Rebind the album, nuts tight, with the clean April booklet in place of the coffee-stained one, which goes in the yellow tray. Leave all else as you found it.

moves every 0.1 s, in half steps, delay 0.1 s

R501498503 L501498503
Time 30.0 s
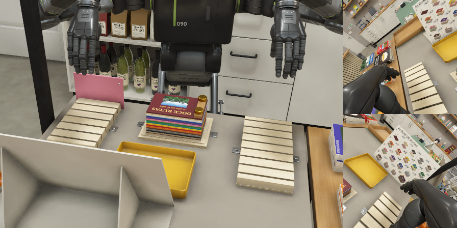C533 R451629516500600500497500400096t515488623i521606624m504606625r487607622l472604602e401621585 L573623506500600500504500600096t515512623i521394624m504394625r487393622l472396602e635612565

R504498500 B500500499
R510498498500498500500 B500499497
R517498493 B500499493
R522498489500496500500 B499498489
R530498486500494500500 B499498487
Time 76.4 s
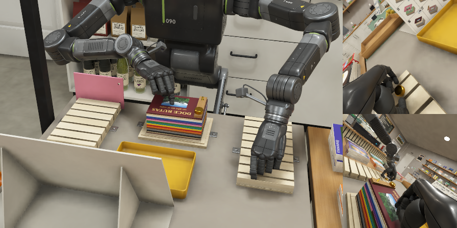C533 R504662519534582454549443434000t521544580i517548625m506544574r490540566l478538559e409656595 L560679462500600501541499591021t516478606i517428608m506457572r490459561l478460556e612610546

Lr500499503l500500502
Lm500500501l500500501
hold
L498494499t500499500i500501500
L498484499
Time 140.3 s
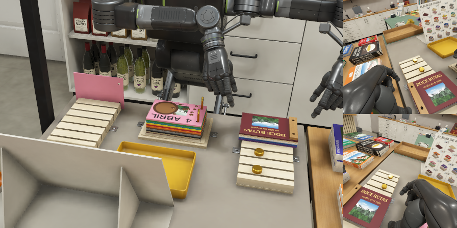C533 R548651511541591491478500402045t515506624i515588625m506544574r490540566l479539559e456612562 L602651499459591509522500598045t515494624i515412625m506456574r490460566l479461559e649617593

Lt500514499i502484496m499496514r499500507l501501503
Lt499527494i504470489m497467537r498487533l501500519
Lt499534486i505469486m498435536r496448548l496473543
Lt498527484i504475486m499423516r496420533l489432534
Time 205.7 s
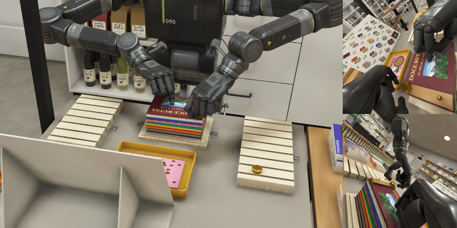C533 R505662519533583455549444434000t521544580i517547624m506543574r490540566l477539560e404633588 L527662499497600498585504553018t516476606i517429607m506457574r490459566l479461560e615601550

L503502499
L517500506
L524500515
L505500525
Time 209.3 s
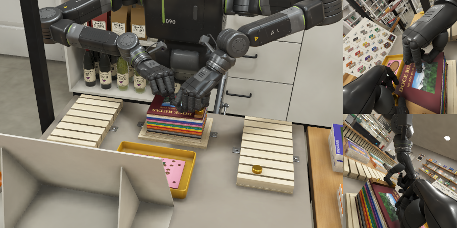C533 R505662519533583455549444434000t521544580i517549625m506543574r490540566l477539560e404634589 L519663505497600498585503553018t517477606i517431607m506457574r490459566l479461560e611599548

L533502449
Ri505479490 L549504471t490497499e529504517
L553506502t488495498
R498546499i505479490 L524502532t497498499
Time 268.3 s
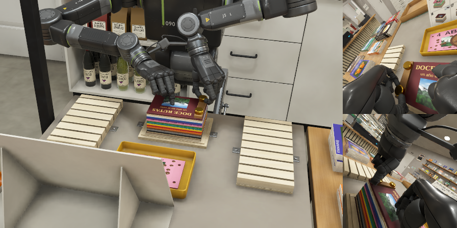C533 R505662519534583455549444434000t521544580i517548625m506543574r490540566l477539560e404634588 L529663522501600500447500585010t518471607i518436608m506456567r490460559l479460554e590591542

hold
L502502496502514501500t502475485m500500497r500499498l500499498
L502502496502536501500
L502502496500554500500e548498516
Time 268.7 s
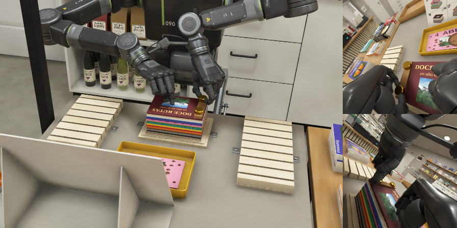C533 R505662519534583455549443434000t521544580i517548625m506543574r490540566l477539560e404634588 L529663522500600500452500588010t519471607i518436608m506456564r490459557l479460552e590591542

L502502496500560500500m500499499r499498499l500499499
L503502495500562500500
L503502495500562500500
L503502495500562500500
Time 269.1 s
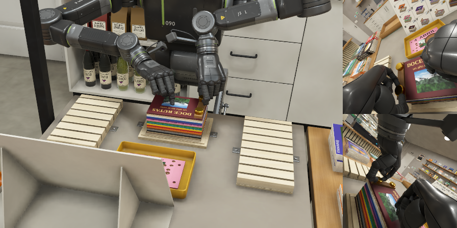C533 R505662519534583455549444434000t521544580i517548625m506543574r490540566l477539560e404634588 L529663522501600500491500600010t519471607i518436608m506455563r490458556l478459551e601592545

L503502495502562501500e564516528
L503502495502562501500
L503502495499564502500
Ri504480490 L503502495499564502500e548516529
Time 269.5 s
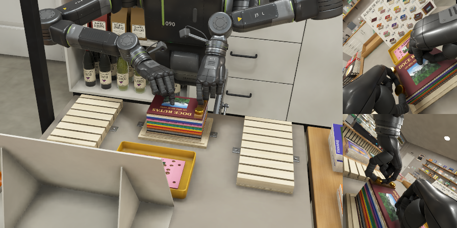C533 R505662519534583455549443434000t521544580i517548625m506543574r490540566l477539560e404634588 L529663521501600500533500594010t519471607i518436608m506455563r490458556l478459551e612595550

L501502494500562500500
L501502494500562500500
L500502496502562501500
L501502494502562501500
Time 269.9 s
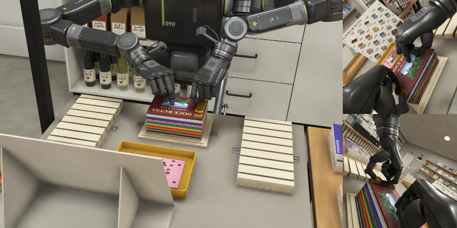C533 R505662519533583455549444434000t521544580i517548625m506543574r490540566l477539560e404634588 L529663521501600499566500575010t519470607i518436608m506455563r490458556l478459551e620598555

L500502496502562501500
L500502496500564500500
L500502496500564500500
L500502496502562501500e493524487
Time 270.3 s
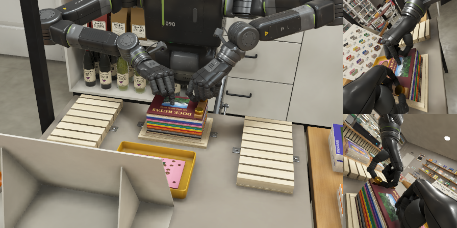C533 R505662519533583455549444434000t521544580i517548625m506543574r490540566l477539560e404634588 L528663521501600499591500541010t519470607i518436608m506455563r490458556l478459551e623601556

L500502496502562501500
L500502496502564501500
L500502496502564501500e474522476
L500502496502550501500
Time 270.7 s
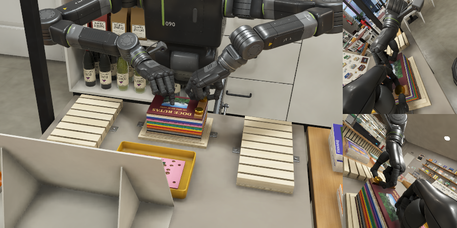C533 R505662519533583455549444434000t521544580i517548625m506543574r490540566l477539560e404634588 L528663521500600499600500495010t519470607i518436608m506455563r490458556l478459551e621606553

L500502496500528500500
hold
Lt500476485r500499500
hold
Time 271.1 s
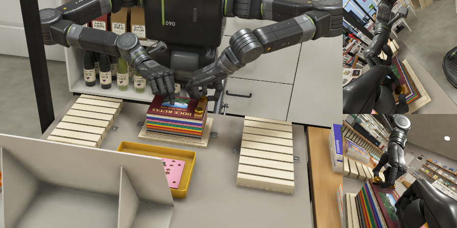C533 R505662519533583455549444434000t521544580i517548625m506543574r490540566l477539560e404634588 L528663521499600499597500477010t519470607i518436608m506455563r490457556l478459551e618608550

Lt499481491i504520488
L502500496503498499500t499493497i501508497r500501500
L502500496503496499500t500501500i499500500
Lt500502500i499499500
L500498496500492500500t500502500i500498500
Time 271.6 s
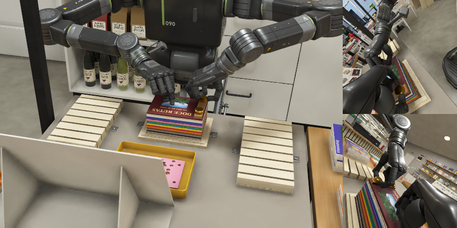C533 R505662519533583455549444434000t521544580i517548625m506543574r490540566l477539560e404634588 L528663521500600499598500478010t519470607i517436609m506455563r490457556l478459551e618608550

Ri504480490 L501498498500464500500t500503500i500498499
L501500498500432500500t499505500i499495499m500500502r500500501l500501501e525464526
L501500498500418500500m500501506r500501502l501502503
L501498498500422500500t499502500m500502507r500501506l501502505
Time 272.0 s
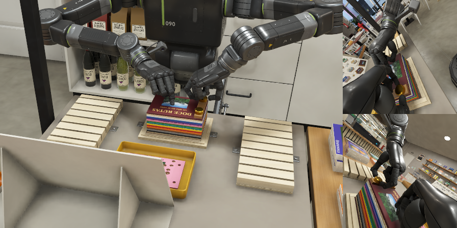C533 R505662519533583455549444434000t521544580i517548624m506543574r490540566l477539560e404634588 L528663521500600499600500502016t519475607i517432608m506455563r490458556l478459551e621605553

L500498500502426501500t499500500i500500499m500501507r500501504
L500500500502426501500i500501500m500500505e499478506
L498502499500422500500m500499504r500500502l500500502
L499502497500418500500
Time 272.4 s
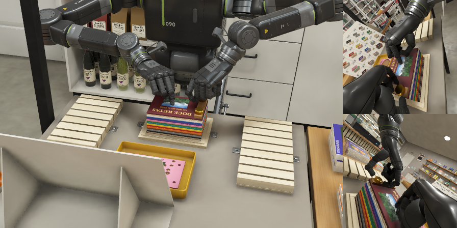C533 R505662519533583455549444434000t521544580i517548625m506543574r490540566l477539560e404634588 L529663521501600500586499552019t517477607i517429608m506457572r490459561l479461556e622598556

L499502497500412500500r500500502
L497500496500402500500r500500502l501500502
L497500496500394500500r500500502e416470457
L497500496500390500500r500500502
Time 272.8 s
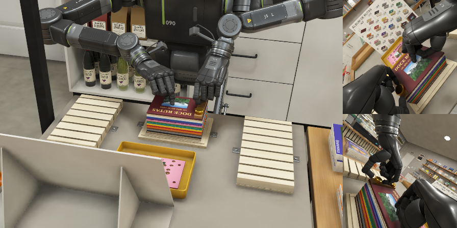C533 R505662519533583455549444434000t521544580i517548624m506543574r490540566l477539560e404634588 L529663522500600501541499591019t517477607i517430608m506456574r490459564l478461558e616595552

L499500497501386498500l500500501e387468458
L500500500501384498500r500501501
L499500502499408497500
L500502500501452498500
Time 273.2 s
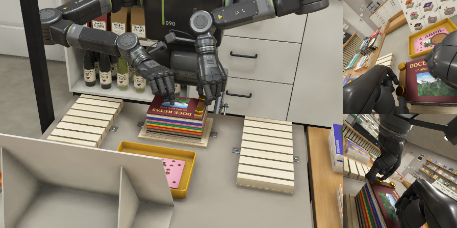C533 R505662519533583455549444434000t521544580i517548624m506543574r490540566l477539560e404634588 L529662521499600500467500594019t517476607i517430608m506456574r490459566l479461560e596589544

L501502498501484498500
L501502498
hold
hold
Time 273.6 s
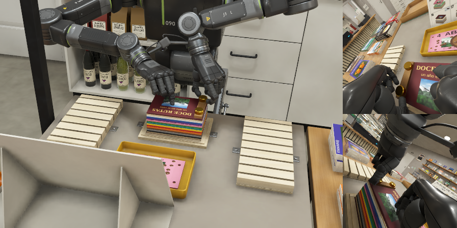C533 R505662519534583455549444434000t521544580i517548624m506543574r490540566l477539560e404634588 L529663522500600499447500585019t517476607i517430608m506456574r490460566l479461560e590590542

L499504497503500499500
L497504496t500497500i501503500
Ri504481491 L497504496t500495500i501505500
Li500501500
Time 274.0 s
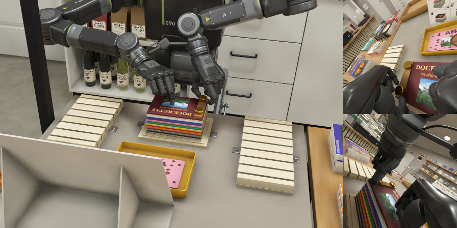C533 R505662519533583455549444434000t521544580i517548624m506543574r490540566l477539560e404634588 L529663522500600500447500585018t517476607i517430608m506456574r490460566l479461560e589590542

Li500500499
Lt500496498i501507497m500500499r500500499l500500499
Ri504482491 Lt501488494i503517492m500500497r500500497l501500498
Lt502479489i505525486l501500497
Lt503477488i506526484m500500497r500500497
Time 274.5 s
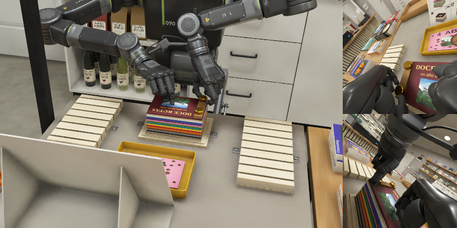C533 R505662519533583455549444434000t521544580i517547624m506543574r490540566l477539560e404634588 L529663522501600500447500585014t518472606i517431608m506456572r490460564l479461558e589590542

Lt502476487i506526484m500500497r500500497l501500497
Lt502476487m500500497r500500497
Li505524485m500500497r500500497l501499498
Lm500500497r500500497l500500498
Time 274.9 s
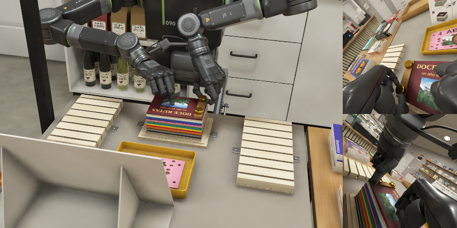C533 R505662519533583454549444434000t521544580i517548624m506543574r490540566l477539560e404634588 L529663522501600501446500584011t519471606i517434608m506456569r490460561l479461555e589590542

Lm500500497l500500498
Lt501477487m500500497r500499498l500499498
Lm500500497
Lm500499498l500499499
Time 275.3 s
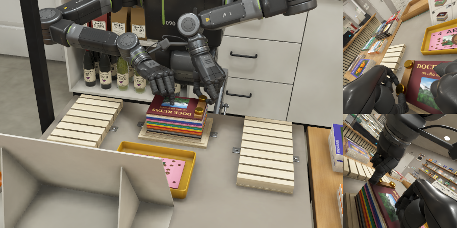C533 R505662519533583454549444434000t521544580i517548625m506543574r490540566l477539560e404634588 L529663522501600500446500584010t519470606i517433608m506456564r491460558l479460552e589590542

L493500492i505525484r499499499l500499499
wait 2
L493500492502516501500r500498499l500499499
L495500493502538501500e529496510
L495500493501556503500e548500516
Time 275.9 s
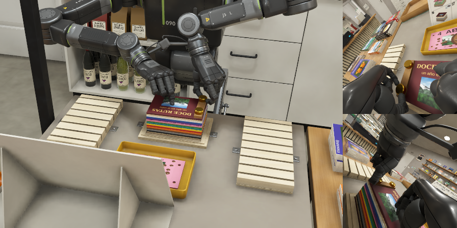C533 R505662519533583454549444434000t521544580i517548625m506543574r490540566l477539560e404634588 L529663522501600500448500586010t519470606i517433608m506455563r490458556l478459551e590590542

Ri504481491 L493500492501564503500e555502519
L491500491501566503500
L487500491502568501500
L495502497500488500500t502476486i506525484e484496496
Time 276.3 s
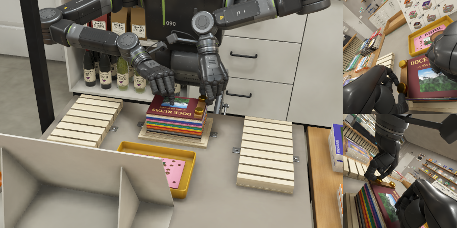C533 R505662519533583454549444434000t521544580i517547624m506543574r490540566l477539560e404634588 L531663522501600500484500599009t519469606i517435608m506455563r490457556l478458551e601590546

Ri503483492
Lt503477486i505521486
Ri503484492 L484498492500500500500
R500544500i503483492
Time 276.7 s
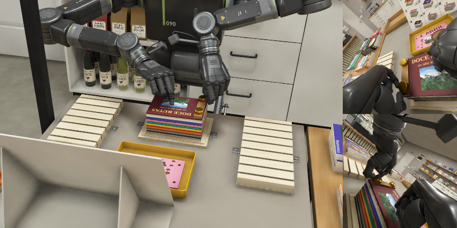C533 R505662519533583455549444434000t521544580i518547624m506543574r490540566l477539560e404634588 L532664523502600500478500598001t516465604i518441606m506455563r490457556l478458551e600590546

Ri503484493 Lt505479487i505521486
L484498492t506479486
Ri503484493 L496502495500500500500t506479486i505522485
Ri503483492
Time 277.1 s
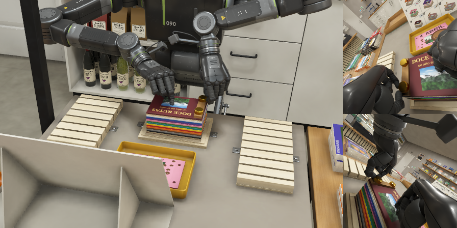C533 R505662519533583454549444433000t521544580i517547624m506543574r490540566l477539560e404634588 L532664523502600501478500598000t515461605i519443607m506455563r490457556l478458551e600590546

hold
Ri503484492 Lt505481487i505520486
Ri503485493
L496500498500500500500
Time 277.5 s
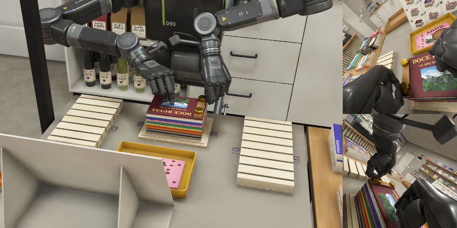C533 R505662519533583455549444434000t521544580i518547624m506543574r490540566l477539560e404634588 L533664522502600501477500597000t516457603i519447605m506455563r490457556l478458551e601590546

Ri503485493 Lt506480485i505522484
L496502498i505521484
Lt505481484
hold
L499500497500500500500i505520484
hold
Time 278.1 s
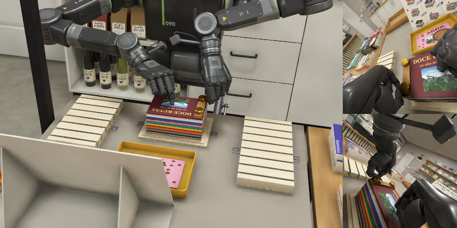C533 R505662519533583455549444434000t521544580i517548624m506543574r490540566l477539560e404634588 L533664522501600500477500597000t516456604i519448606m506455563r490457556l478458551e601590546

Lt505482484i505519484
Li506518484
Lt505484485i506517485
Lt503495494i503505493m500501503r500501502l501501502
Ri503485493 Lt501514501i500486501m500501504r500501504l500501504
Lt499526503i498475503m500499508r500502509l501502507
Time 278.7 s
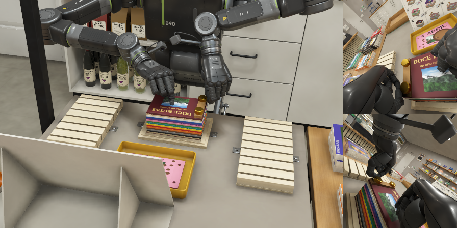C533 R505662519533583455549444434000t521544580i517548625m506543574r490540566l477539560e404634588 L533664522501600500477500597000t517457603i521448605m506455563r490457556l478458551e602590546

Lt498524504i493475503m500499507l501502506
Lt499518503i495487501m500500506l500501504
Lt500505500i497498500m500501504r500500502
Lt501500500i499502500l500500501
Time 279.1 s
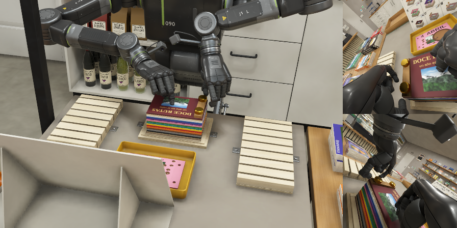C533 R504662519533583455549444434000t521544580i517549625m506543574r490540566l477539560e404634588 L533664522501600500477500597028t516482606i518423608m506455572r490459565l479461558e601590546

Ri503484492 Lt501497499i500503500
Lt500498500i500502500
Ri503483492 Lt500498500
Ri503485493
Li500501500
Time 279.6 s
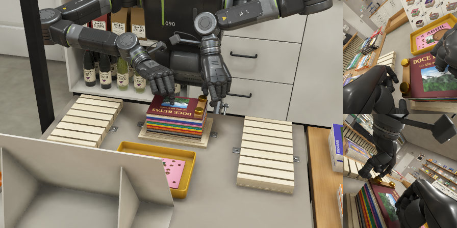C533 R504662519534583455549444434000t521544580i517549625m506543574r490540566l477539560e404634588 L533664522501600500477500597025t517480606i517426608m506456574r490459566l479461559e601590546

Ri503484493
Lt500499500i500501500
hold
Ri503483492
Ri503482492
hold
Li500501500
Ri503484493 L490498497
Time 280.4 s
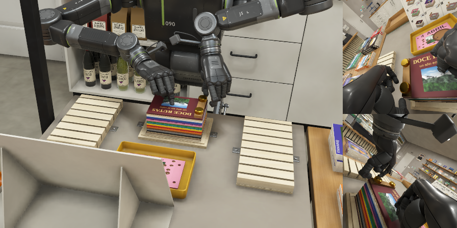C533 R504662519533583455549444434000t521544580i518548624m506543574r490540566l477539560e404634588 L533664522501600500477500597023t517479606i517427608m506456574r490459566l479461559e602590546

L478492495t500499500i500501500
Ri503485493 L471490494500494500500t500498500i500502499
L473494495500486500500t500499500i500501500
L478496495499486502500t500499500i500502500
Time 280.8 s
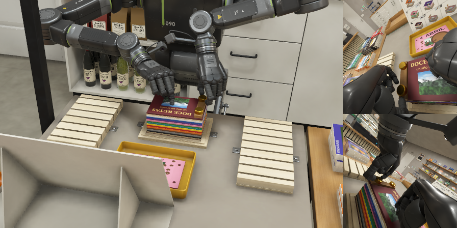C533 R505662519533583455549444434000t521544580i517547624m506543574r490540566l477539560e404634588 L530663522501600500476500597021t517478606i517428608m506456574r490459566l479461559e598589545

L482500495501488503500t500496499i500505499m500500498r500500498l500500499
L491500495502492501500t501500500i500501500m500501500r500501500l501500500
Lt501500500
Ri503483492 Lt500501501m500500501r500500501l500500501
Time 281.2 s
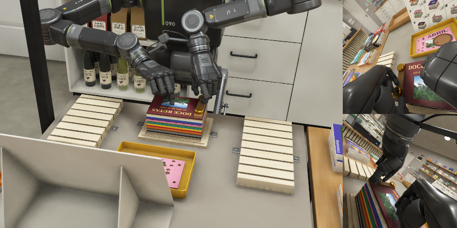C533 R505662519533583455549444434000t521544580i517548625m506543574r490540566l477539560e404634588 L526662522500600500467500595017t517476606i517431607m506457574r490460565l479461559e593589543

Li500499500
hold
Ri503483492
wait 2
L502502496
hold
L502502496500500500500
hold
Ri504482492
hold
L504502497500498500500
Ri503484493 L508502497
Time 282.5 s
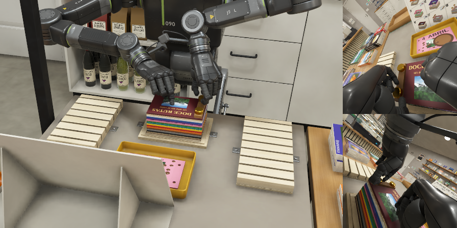C533 R505662519533583455549444434000t521544580i517547624m506543574r490540566l477539560e404634588 L526662521500600500467500595019t517477607i517430608m506456574r490460566l478461560e593589543

L512504499499498502500
L510504498499498502500
L505502498
Ri503485493
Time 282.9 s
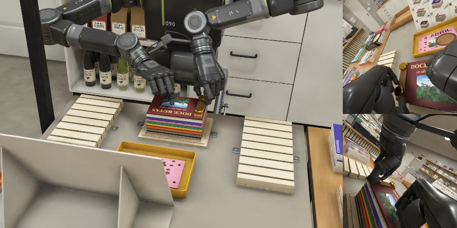C533 R505662519533583455549444434000t521544580i517547624m506543574r490540566l477539560e404634588 L528663522499600500466500594019t517477607i517430608m506456574r490460566l478461560e594590544

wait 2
Ri503484492 L501502498
L501504498t500497499i500503500
Lt501495499i501505500
Ri504482491 Lt501495500
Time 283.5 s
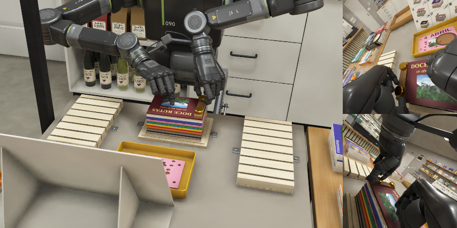C533 R504662519533583455549444434000t521544580i517549625m506543574r490540566l477539560e404634588 L528663522500600499466500594016t517475606i517431608m506456574r490460566l478461560e594590544

Li500505500
Lt500502500i499500500
Lt500493497i501509496m500500498r500500499l500500499
Lt501483492i504517490m500500497r500500497l501500497
Lt502476488i505523485m500500497
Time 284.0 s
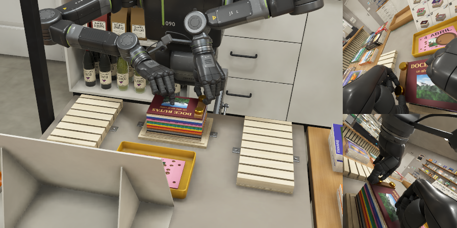C533 R505662519534582454549443434000t521544580i517548625m506543574r490540566l477539560e404634588 L528663522500600499466500594012t518472606i517435607m506456574r490460566l478461560e594590544

Lm500500497r500500497l501499497
Lt503476487i503524485m500500497r500500497l501500497
L502502496i504525484m500500497r500500497l500500498
Ri504482492 Lm500500497r500500497l500500498
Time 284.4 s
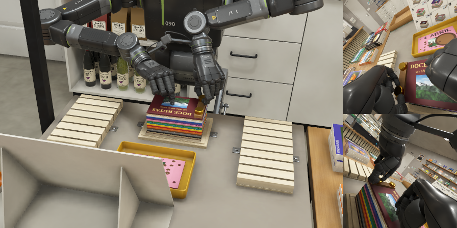C533 R505662519534582454549443434000t521544580i517549625m506543574r490540566l477539560e404634588 L528663522500600500466500594009t517470606i519436608m506456570r490460562l479460556e594590544

Lt504476486m500500497r500500497l500500498
hold
Lm500500497r500499498l500499498
hold
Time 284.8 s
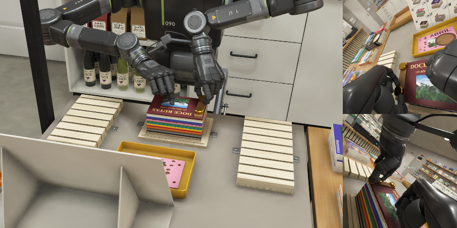C533 R505662519534583455549444434000t521544580i517548625m506543574r490540566l477539560e404634588 L528663522500600499466500594009t517470606i518436608m507456566r491460558l479460553e594590544

L504504497501512498500
L505504498501534498500m500499498r499499499l500499499e535502511
L506504496502552501500
Ri504482492 L505504496502560501500
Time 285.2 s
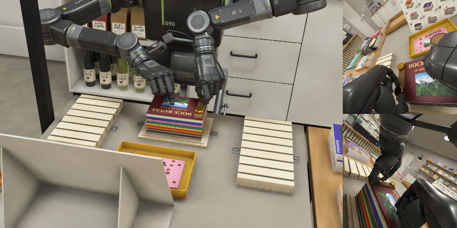C533 R505662519534583455549444434000t521544580i517548625m506543574r490540566l477539560e404634588 L528663522500600500480500598010t519470606i518436608m507456563r490459557l478459551e597590545

Ri504481491 L505504496500562500500r500498499e566514525
Ri504482492 L502504496500564500500
L502504496500564500500
L503504495500564500500e553518527
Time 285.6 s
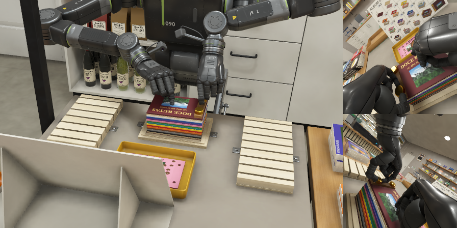C533 R505662519533583455549444434000t521544580i517548624m506543574r490540566l477539560e404634588 L528663522500600500516500599010t522470606i518436608m507455562r490457556l478459551e609592549

Ri503484493 L501504494499564502500
L501504494499564502500
L501504494499564502500
L501504494500564500500
